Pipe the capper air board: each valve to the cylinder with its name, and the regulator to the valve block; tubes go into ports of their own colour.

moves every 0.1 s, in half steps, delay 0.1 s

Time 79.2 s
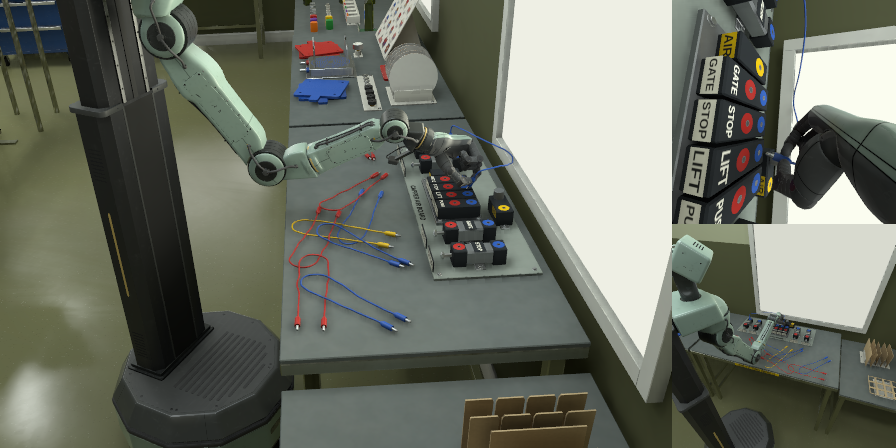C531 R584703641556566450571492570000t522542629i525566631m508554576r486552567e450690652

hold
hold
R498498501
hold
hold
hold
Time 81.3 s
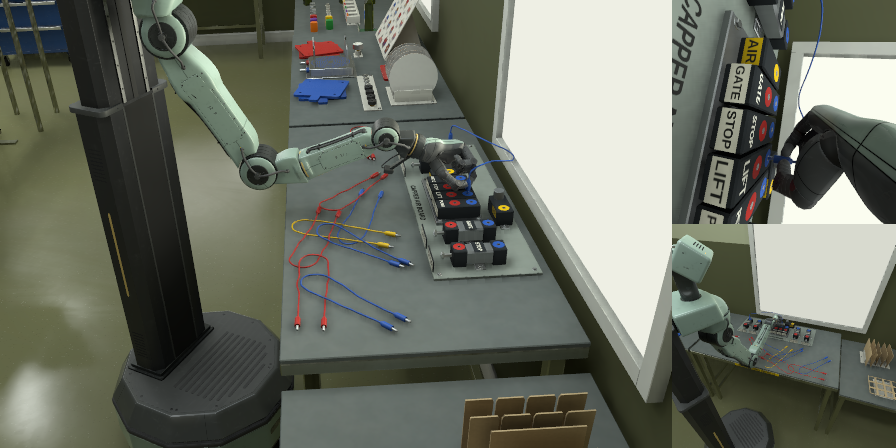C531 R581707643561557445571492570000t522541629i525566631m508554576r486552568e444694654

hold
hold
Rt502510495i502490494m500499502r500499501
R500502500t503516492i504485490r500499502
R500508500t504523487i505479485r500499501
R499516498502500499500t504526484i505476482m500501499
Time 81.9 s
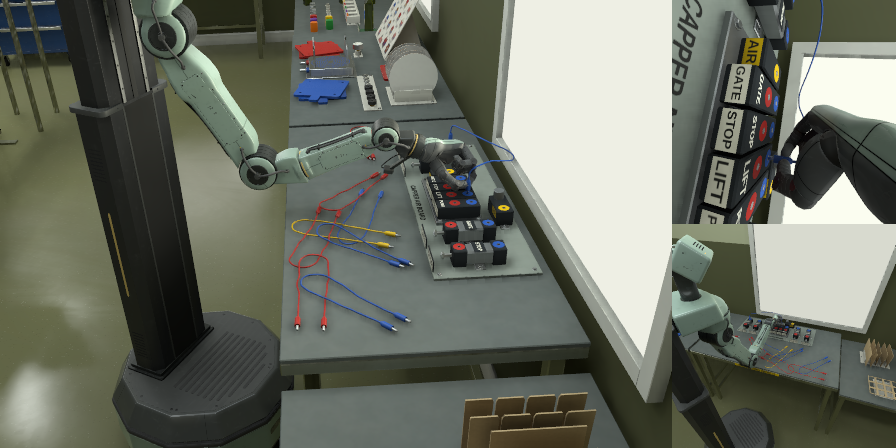C531 R581707643561557445571492570000t522542629i525566631m508553577r487551568e444694654

R497526499504500495500t505528482i506474480r500501499
R495536498508500494500t505527483
R495542498507500496500i506473479
R495548498505500497500t507528483r500500499
R497546499
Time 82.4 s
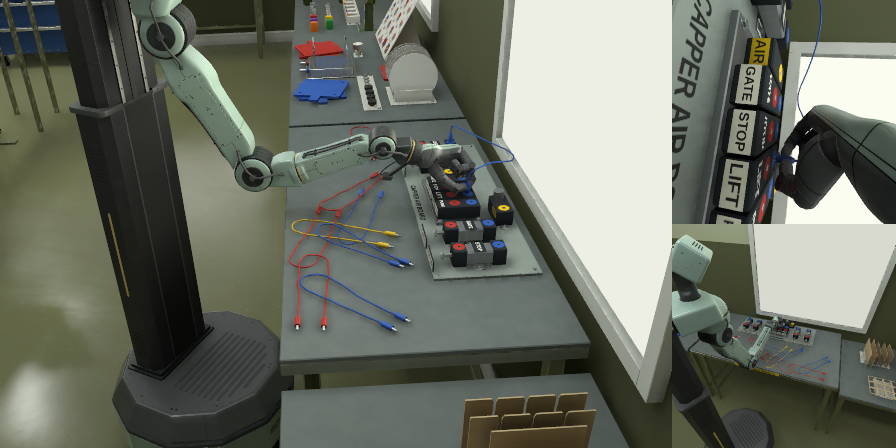C531 R581709643564556447570485569000t519544628i525567632m508554576r486552568e441695653

R496534502500500504500
R499516503496500509500i507471478
R502500504493500513500
R502498504
R502498504
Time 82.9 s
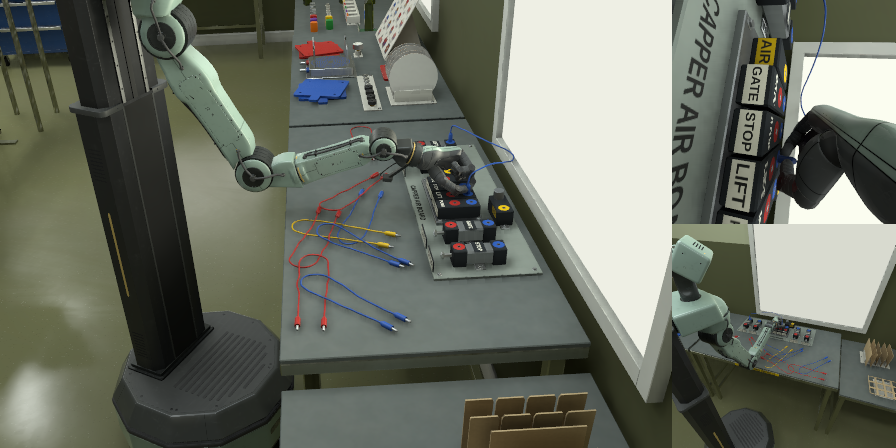C531 R581711643562557446571489570000t518544628i524567633m508554576r487552567e442695654

R501498502498500501500
hold
hold
R501498502t508527483i507472478m500500499
R501494502t506522487i505477484
Rt502508496i502491495m501500500
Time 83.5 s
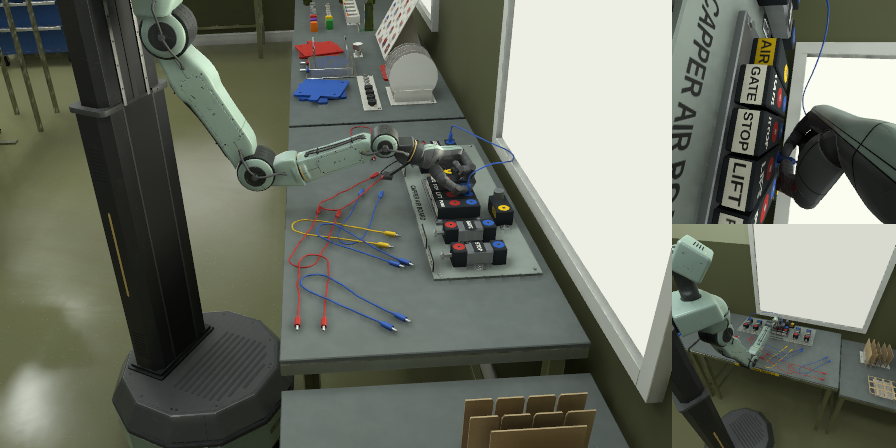C531 R581710643561557445571491570000t518543629i524566633m508554576r487552567e442694654

Rt499500500i500501500m500500501
Rt500499500
Ri499502500
Rt500499499
Rt499497499i499503500
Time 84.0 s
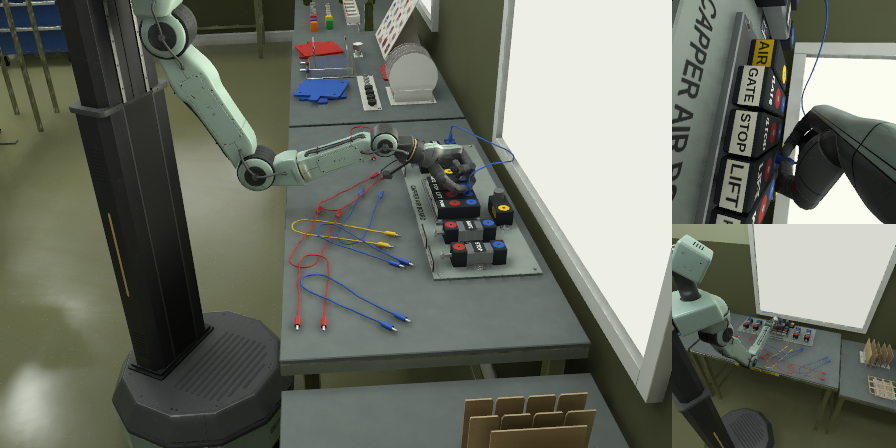C531 R581710643561557445571491570001t519541629i524568633m508554576r487552567e442694654

Rt500494499i499507499m500499504r500499503
Rt502491500i499509498m500499507r500499506
Rt503495500m500500507r500499506
Rt503499501i500503499m500500507r500499507
Rt502503500i500500499m500499506r500499506
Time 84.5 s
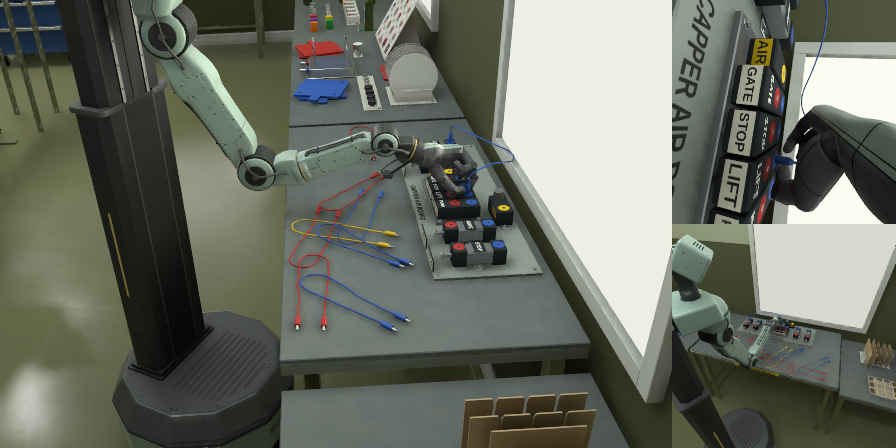C531 R581710643561557445571491570013t520533628i523577631m508553583r487551573e442694654

R498498501m500500503r500498505
R485482510m500500502
R470462515504504498500m500500502
R463436499512520492500
R462418474521536485500
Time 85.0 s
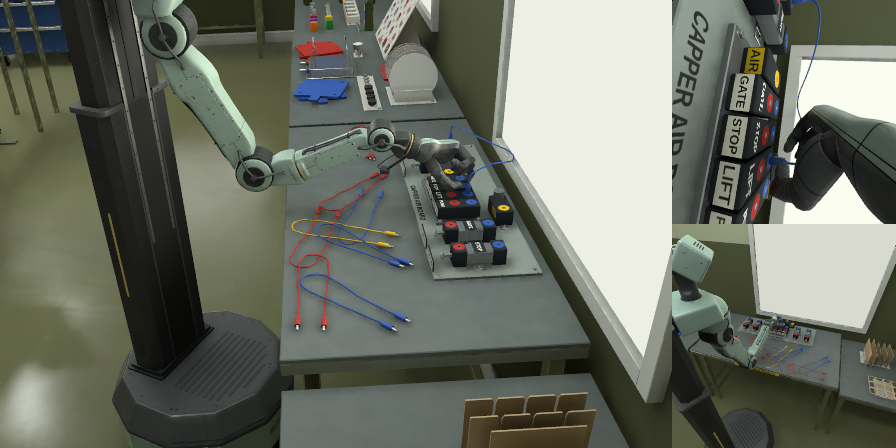C531 R577704645560558445573488567009t522536628i523577630m508552589r487548579e439696655

R461424459528544481500
R458442452530548480500
R454458454530550480500
R449472461530550480500
R444484466529550478500
